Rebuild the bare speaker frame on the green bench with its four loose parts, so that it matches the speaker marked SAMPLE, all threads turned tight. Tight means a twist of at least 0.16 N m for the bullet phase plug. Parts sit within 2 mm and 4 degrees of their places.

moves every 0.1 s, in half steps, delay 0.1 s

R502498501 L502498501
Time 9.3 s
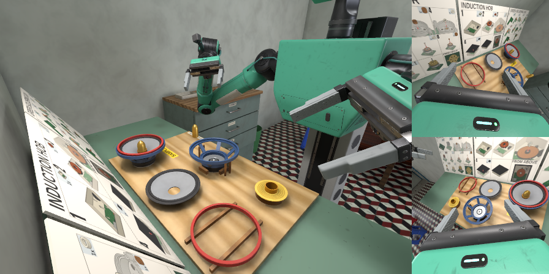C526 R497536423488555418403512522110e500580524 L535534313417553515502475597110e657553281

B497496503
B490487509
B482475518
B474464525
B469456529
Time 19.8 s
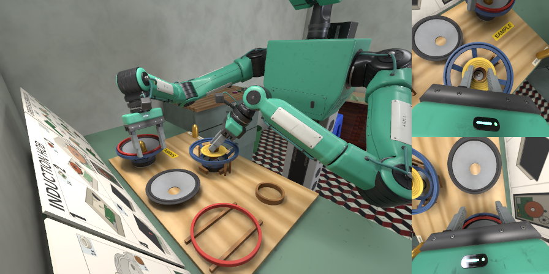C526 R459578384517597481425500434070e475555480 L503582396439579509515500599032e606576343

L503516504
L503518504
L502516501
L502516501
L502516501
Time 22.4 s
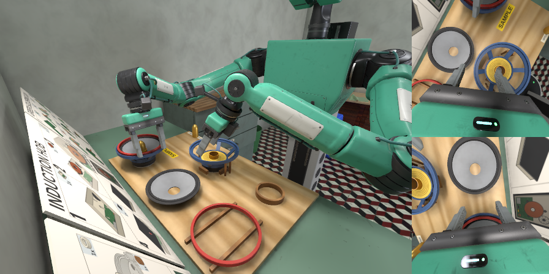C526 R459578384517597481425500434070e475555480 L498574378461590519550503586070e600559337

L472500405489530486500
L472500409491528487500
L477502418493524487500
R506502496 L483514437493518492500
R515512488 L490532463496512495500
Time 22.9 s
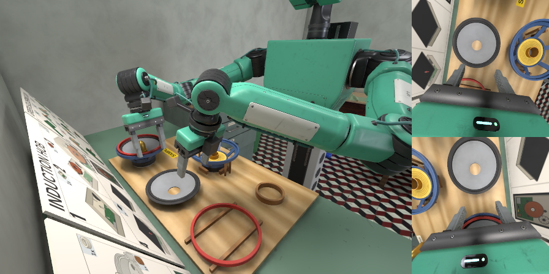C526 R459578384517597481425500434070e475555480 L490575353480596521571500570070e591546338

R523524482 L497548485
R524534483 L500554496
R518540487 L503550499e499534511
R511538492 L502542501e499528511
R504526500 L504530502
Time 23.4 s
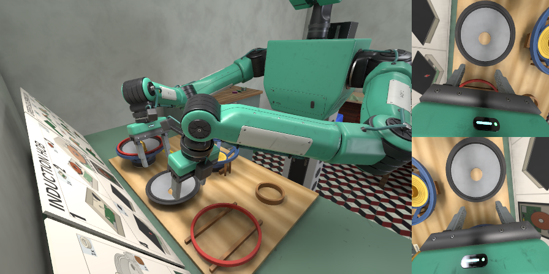C526 R463586380517597481425500434070e477558478 L488587347483596520575500566070e590550340

R502512501 L502512501
R502500501
hold
hold
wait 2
L504498502
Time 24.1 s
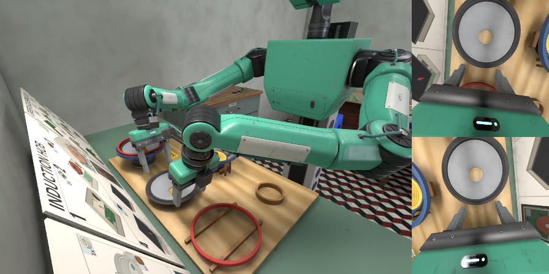C526 R463589379517597480425500434070e478560478 L488591347483597520575500566070e590552341

hold
L504498502
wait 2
R501508503 L503504504
R501520503 L503512504
R502524501 L502518501
R502520501 L502518501
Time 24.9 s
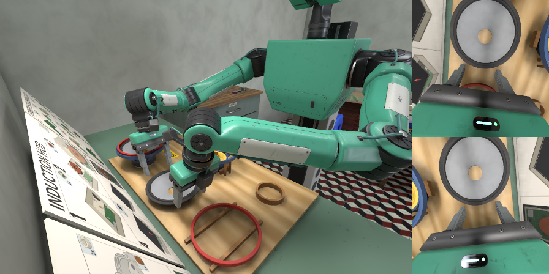C526 R463592380517597480425500434070e478561478 L489593348483597520575500566070e591553341

R504514502 L502512501
R504506502 L501506503
R505500498 L500500504
R506498496 L498498504
R506498496 L498498504
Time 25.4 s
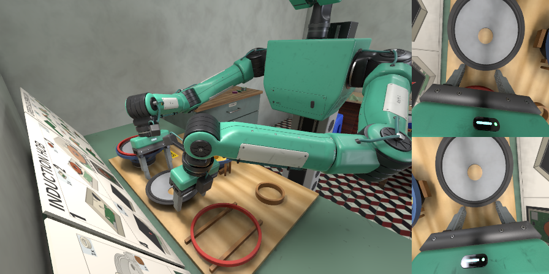C526 R464595379517597480425500434070e479562478 L488596348483597520575500566070e591554341

R506498496 L497498505
hold
R505494498 L499494506
R505480498 L499480506
R505460498 L500460504
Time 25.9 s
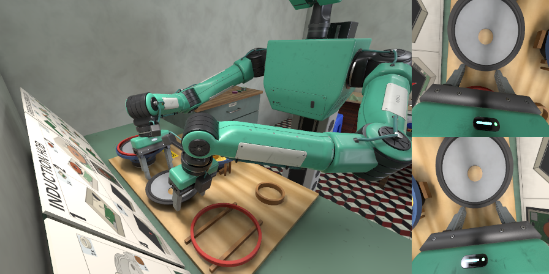C526 R464595379517597481425500434070e479562478 L488595349483597519575500566070e590554342

R505438498 L500436504
R507420499e496472482 L502420505
R510412503 L504414509
R518416509 L513418518500500500500
R536438532e479468528 L532438539
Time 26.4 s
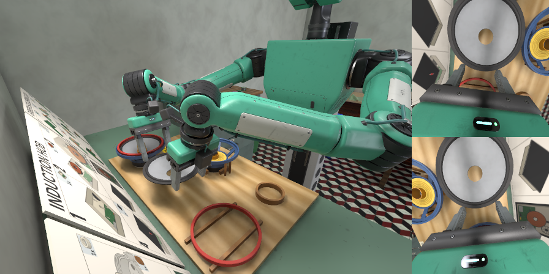C526 R465577380517597481425500434070e477555476 L488578349483597519575500567070e589547340

R556464553e470472559 L552464560
R567484566e475492570 L564484573
R571494568 L567494575
R571498568e488506563 L567500575
R571498568e487494565 L566500574
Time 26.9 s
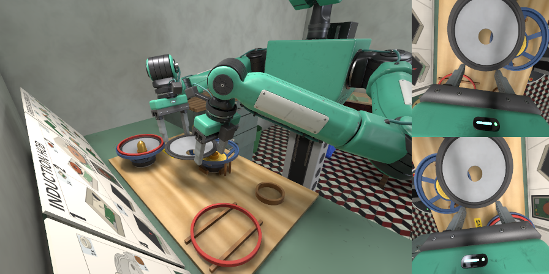C526 R479571395516597481425499434070e471552491 L503571365482597518574501567070e597548335

R569500567e491498561 L564502573e522528496
R564506560 L560506567e519528498
R549518545 L545518552e515528501
R533530528 L531530536
R519538512 L515538519
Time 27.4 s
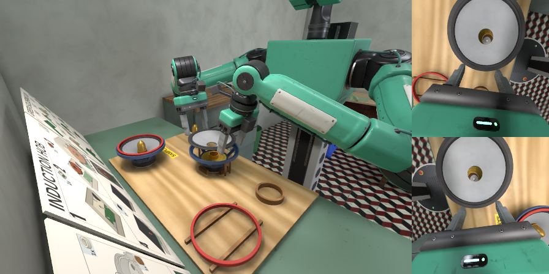C526 R493573410516597481425499434070e469553506 L517574380483597518574501567070e604555333

R510536503 L504536509
R504522500 L502522505
hold
hold
hold
R503504499 L500504504
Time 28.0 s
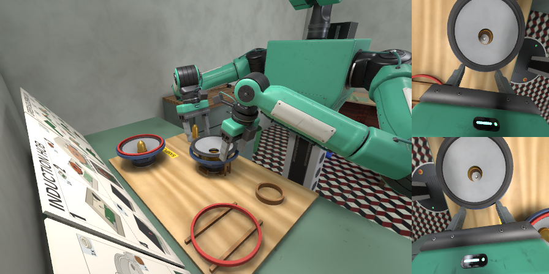C526 R495580412517597481425500434070e470556509 L518580381483597519574500567070e607559333

R502510501 L500510504
R502512501 L502512505
R503508499 L503508504
hold
hold
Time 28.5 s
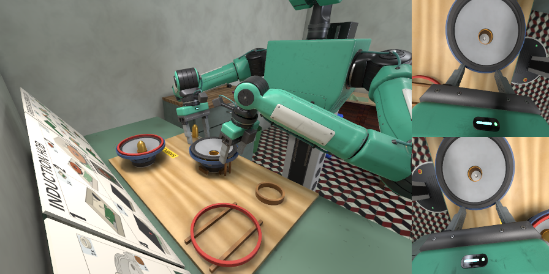C526 R494582412517597481425500433070e470557510 L518583381483597519574500567071e607560333

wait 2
L500500504
R502500501
R502502501 L501502503
hold
L501504503
hold
R499502502 L502504501
hold
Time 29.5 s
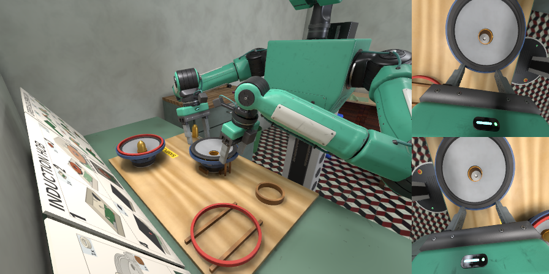C526 R494582412517597481425500433070e470557510 L518583381483597519575500567070e607560333

R499502502 L503504499
R498502504 L505502498
R497500505
hold
hold
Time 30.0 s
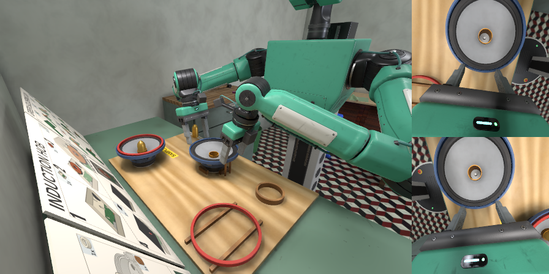C526 R494582412517597480425500434070e470557511 L519583381482597519575500566070e608560333

hold
R501488503500496500500 L506486496501496503500
R499474506501490503500 L506468492504492506496
R496456512502484505500 L503448477506484510500
R495448518502478505480 L499440457509478513496
R493456535504474506500 L493456429508478515496
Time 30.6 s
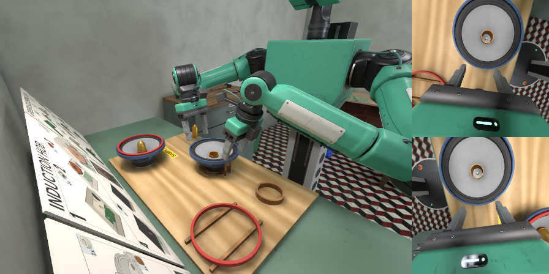C526 R493578414517597482430499429070e470554511 L519577378477595520570502571066e610558331

R494472551503472508500 L485480407508480515496
R496486561503470508500e492466550 L479494397508480515496
R495494567503470508500e495462558 L479496395508478515496
R496498570503470508500e500472556 L480494393508478515496
R496498570504470509500 L480494393506478514496
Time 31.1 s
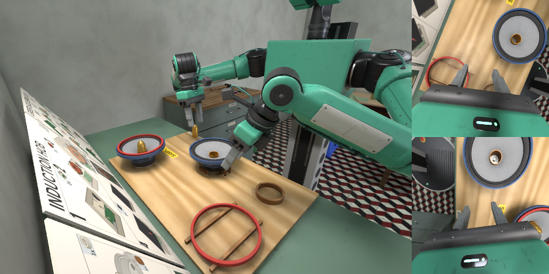C526 R491571427513598489451497413050e468546521 L514571354460589521554504584057e621558327

R496498570504470509500 L478494394506480514496
R496498570504470506500 L478494394508480515496
R496498570504470506500 L480494393508478515496
R495500567504470509500 L481496396506478514496
R495504563504470509500 L482512408506478514496
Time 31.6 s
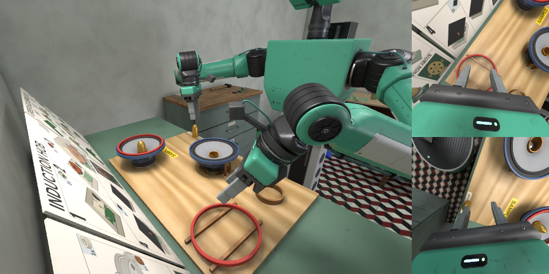C526 R489571446508599495478497402050e470542538 L509570325445581519536503593046e626558326

R496512556503470508500 L484532422507478517496
R498528539504472506500 L489558452506480514496
R498540521504474506500 L495572479505484512496
R500540509504480506500 L497564496503488508496
R501528503502486505500 L500544500502492505495e506534514
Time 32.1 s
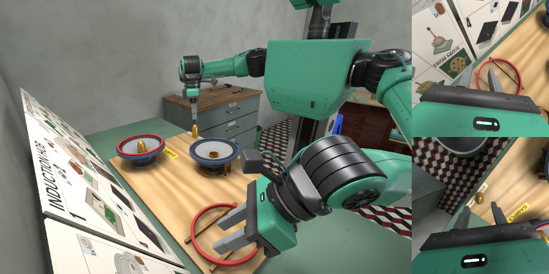C526 R488577458502600499505499400050e474541549 L505581308432573512519500598037e628564328

R502514501 L501522503
R502504501500498500500
hold
L502498501
R502500501 L502500501
R502512501 L504508502
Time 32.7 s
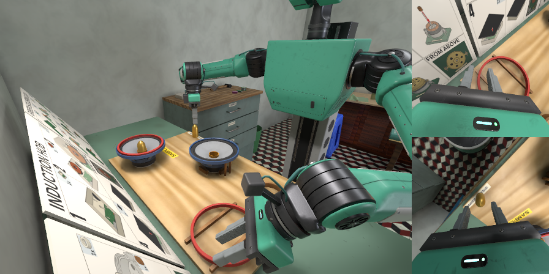C526 R488581458500600500512500401050e474542550 L505587308430571511515500599032e630569330

R504526502 L505518503
R504534502 L505524503
R502536501 L504526500
R500534500 L504524500
R502530501 L504520502
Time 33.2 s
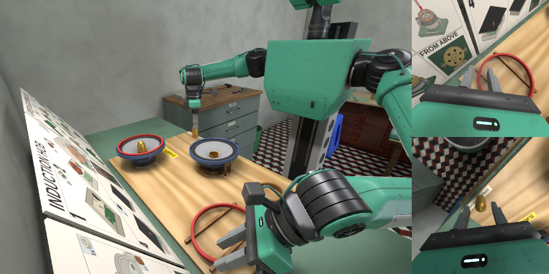C526 R488588458500600500512500401050e475545551 L505592308430571511515500599032e631571331

R502518501 L501510503
hold
hold
R502498501500500500494 L502496501500498500494
hold
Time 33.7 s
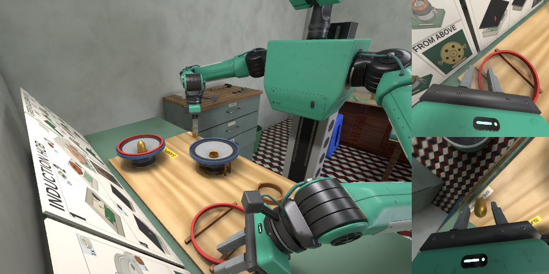C526 R488593458500600500512500401050e476546551 L505595308430571511515500599032e631572331

R502498501500500500494 L503498499499500502494
hold
R502498501499500502494 L502498501500500500494
hold
R502498501500500500494 L502498501500500500496
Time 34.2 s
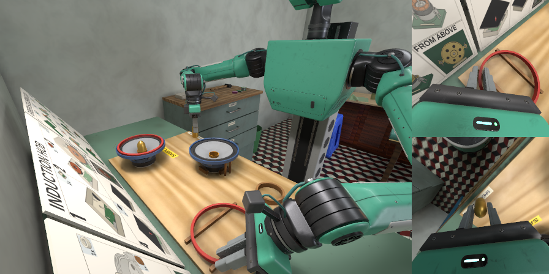C526 R488593458500600500512500401032e476546551 L505595308430571510515500599014e631572331

hold
R502498501500500500494 L502498501500500500497
hold
L504498502500500500497
hold
